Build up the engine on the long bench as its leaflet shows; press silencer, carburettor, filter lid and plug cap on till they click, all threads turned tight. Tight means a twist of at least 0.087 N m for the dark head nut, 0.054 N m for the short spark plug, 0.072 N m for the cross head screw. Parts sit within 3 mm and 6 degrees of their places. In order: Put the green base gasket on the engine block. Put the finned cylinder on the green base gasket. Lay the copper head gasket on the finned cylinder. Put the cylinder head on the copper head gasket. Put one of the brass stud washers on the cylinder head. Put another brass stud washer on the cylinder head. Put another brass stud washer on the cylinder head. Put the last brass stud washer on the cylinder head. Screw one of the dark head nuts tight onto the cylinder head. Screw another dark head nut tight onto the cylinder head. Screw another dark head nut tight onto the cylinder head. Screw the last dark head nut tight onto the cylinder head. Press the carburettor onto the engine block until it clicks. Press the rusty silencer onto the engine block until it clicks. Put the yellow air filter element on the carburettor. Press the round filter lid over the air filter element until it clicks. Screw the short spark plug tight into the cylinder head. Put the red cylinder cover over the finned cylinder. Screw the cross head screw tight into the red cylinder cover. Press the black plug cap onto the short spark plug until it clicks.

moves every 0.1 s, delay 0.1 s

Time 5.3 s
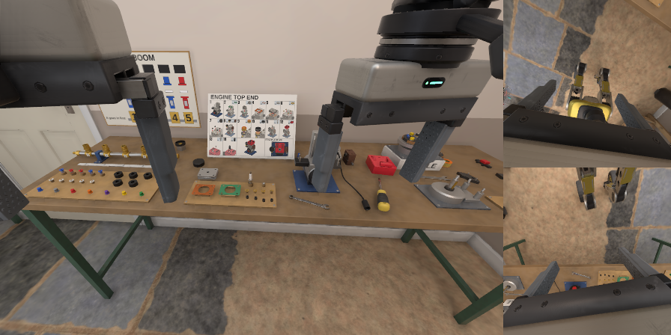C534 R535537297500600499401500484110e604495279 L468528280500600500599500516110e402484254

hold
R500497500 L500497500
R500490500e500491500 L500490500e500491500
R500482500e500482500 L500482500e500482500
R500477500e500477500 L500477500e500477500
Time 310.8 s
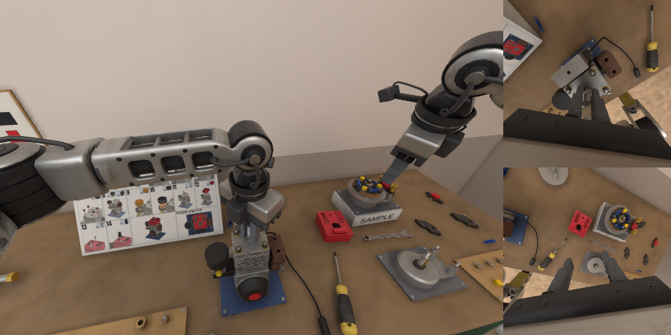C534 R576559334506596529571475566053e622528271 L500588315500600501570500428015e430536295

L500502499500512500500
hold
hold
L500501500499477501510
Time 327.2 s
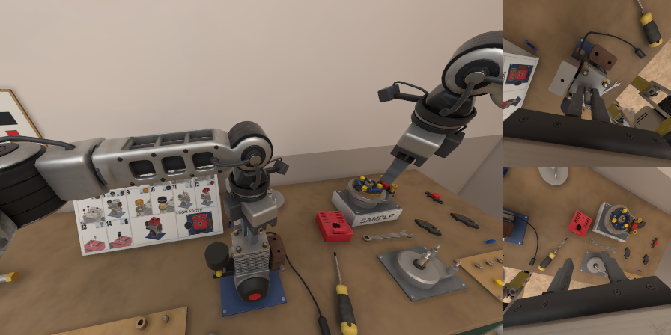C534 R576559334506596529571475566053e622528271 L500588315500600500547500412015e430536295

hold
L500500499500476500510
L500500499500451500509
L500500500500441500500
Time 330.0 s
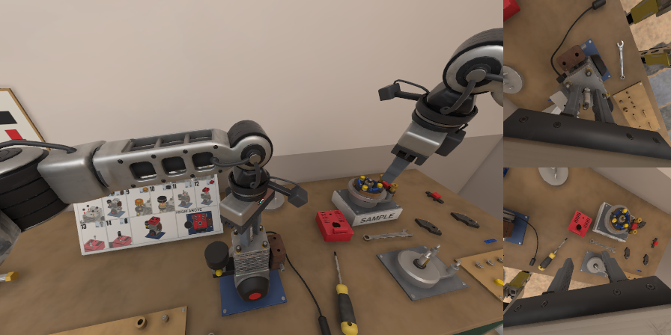C534 R576559334506596529571475566053e622528271 L500588315500600500446500416024e430537295

L500500500500546501500
L500500500500557501500
L500500500500559500500
L500500500500558500500
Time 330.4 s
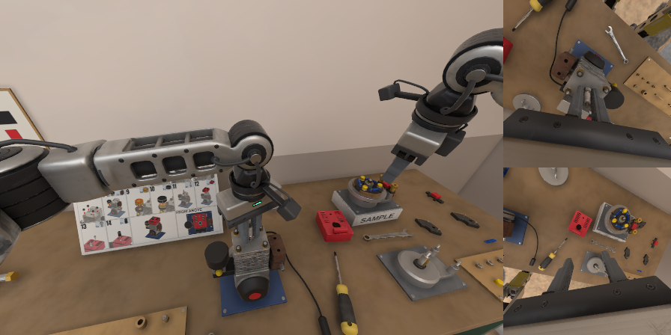C534 R576559334506596529570475566053e622528271 L500588315500600500410500457015e431537295

L500500500500558500500
L500500500500559500500
L500500500500559500500
L500500500500558500500
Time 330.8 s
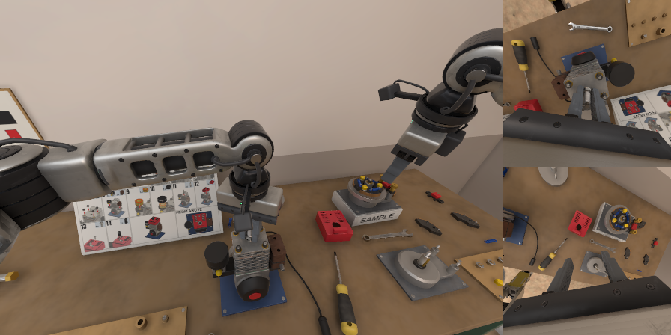C534 R576559334506596529570475566053e622528271 L500588315500600500409500542015e431536295

L500500500500558500500
L500500500500559500500
L500500500500559500500
L500500500500558500500
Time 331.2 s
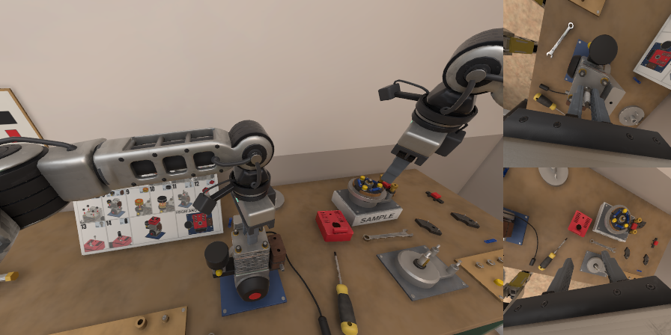C534 R576559334506596529571475566053e622528271 L500588315500600500474500597015e431536295

L500500500500558500500
L500500500500559500500
L500500500500559500500
L500500500500558500500
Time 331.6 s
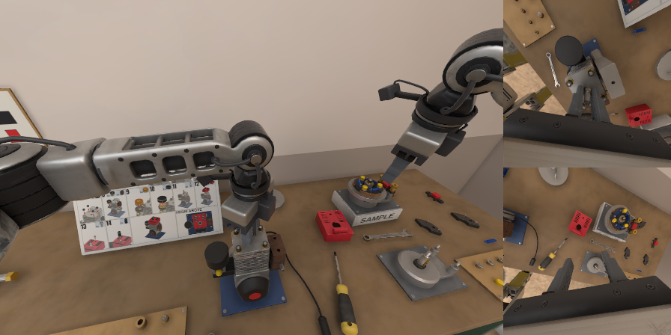C534 R576559334506596529571475566053e622528271 L500588315500600500558500582015e431536295

L500500500500558500500
L500500500500559500500
L500500500500559500500
L500500500500558500500
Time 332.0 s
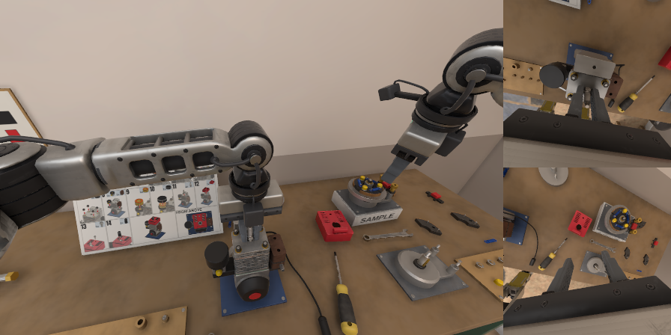C534 R576559334506596529571475566053e622528271 L500588315500600500600500508015e430536295

L500500500500558500500
L500500500500559500500
L500500500500555500500
L500500500500534500500
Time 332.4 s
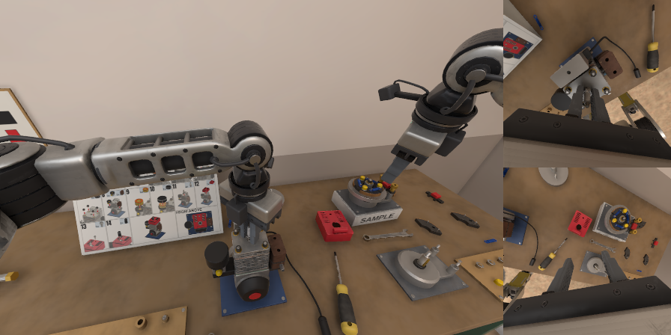C534 R576559334506596529571475566053e622528271 L500588315500600500570500428015e430536295

L500500499500512500500
hold
hold
L501500500500476500510
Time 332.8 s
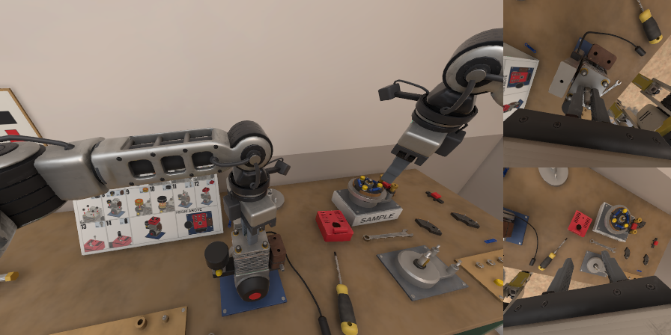C534 R576559334506596529571475566053e622528271 L500588315500600500545500411015e430535295

L501500500500451500509
L500500500500442500500
L500500500500442500500
L500500500500442500500
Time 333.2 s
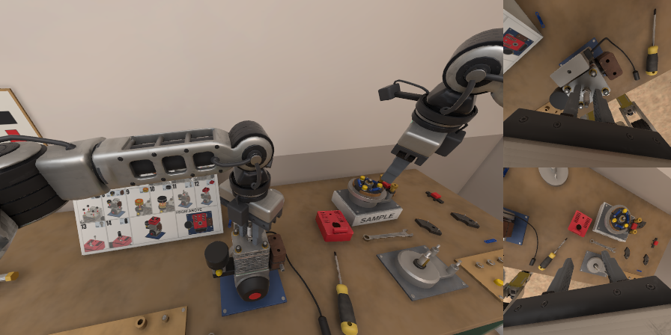C534 R576559334506596529571475566053e622528271 L500588315500600500586500449024e431535295

L500500500500441500500
L500500500500441500500
L500500500500442500500
L500500500500442500500
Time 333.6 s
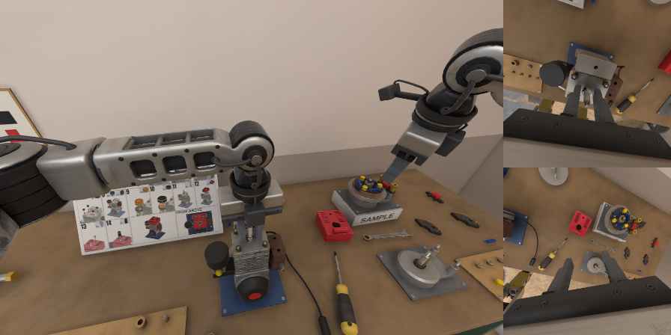C534 R576559334506596529571475566053e622528271 L500588315499600500594500534024e431536295

L500500500500441500500
L500500500500441500500
L500500500500442500500
L500500500500442500500
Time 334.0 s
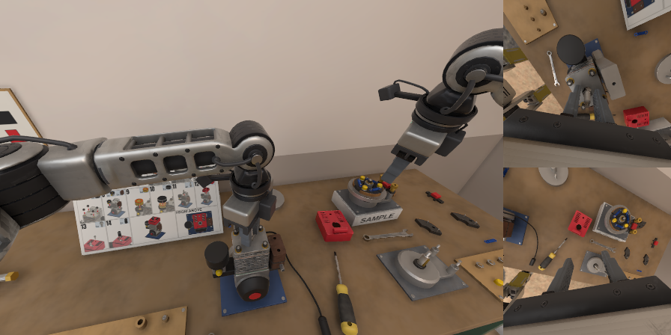C534 R576559334506596529571475566053e622528271 L500588315499600500534500594024e431536295

L500500500500441500500
L500500500500441500500
L500500500500442500500
L500500500500442500500
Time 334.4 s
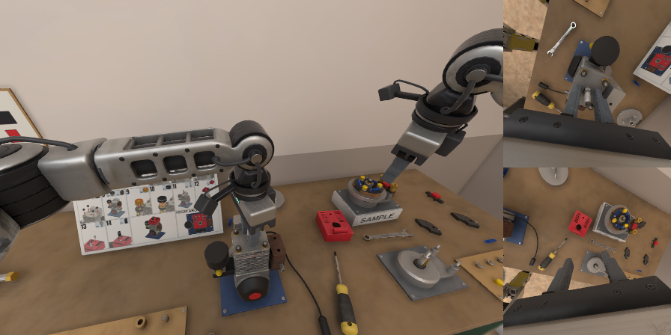C534 R576559334506596529571475566053e622528271 L500588315500600499450500586024e431536295

L500500500500441500500
L500500500500441501500
L500500500500442501500
L500500500500442500500
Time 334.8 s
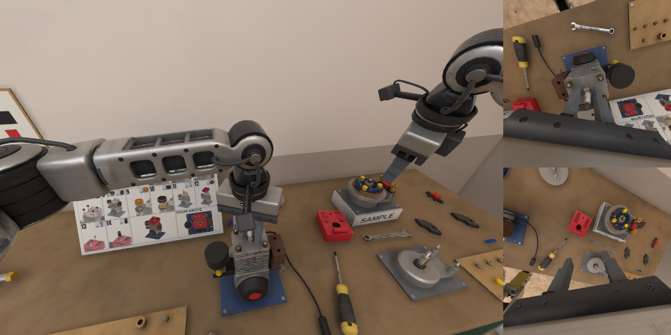C534 R576559334506596529571475566053e622528271 L500588315500600499401500517024e431536295

L500500500500442500500e498504499
L500500500500441500500
L500500500500445501500
L500501500500466501500
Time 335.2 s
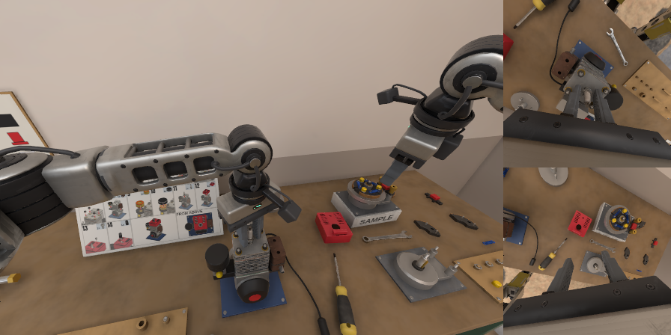C534 R576561334506595529571475566053e623529271 L500590315501600500424500435024e431539295

L500500500500492500483
L500500500500521500500
L500500500500544500500
L500500500500555500500
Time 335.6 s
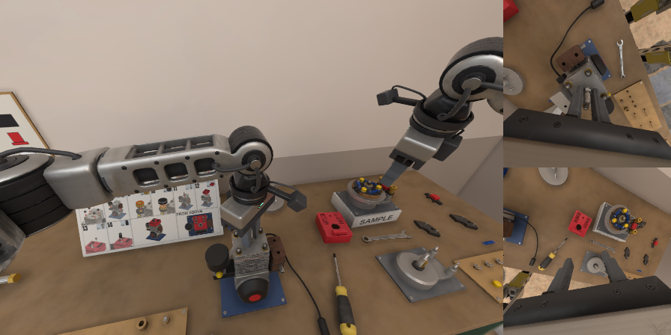C534 R576561334506596529571475566053e623529271 L500590315500600500436500423015e431539295

L500500500500557500500
L500500500500556500500
L500500500500556500500
L500500500500556500500
